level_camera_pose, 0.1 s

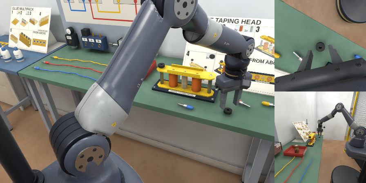R 293 517 647, 0 100 0, -96 0 -29, 46. Camera 565, -5 56 83, 100 9 0
R573629412500600500404500471046

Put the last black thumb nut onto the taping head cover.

R573630412
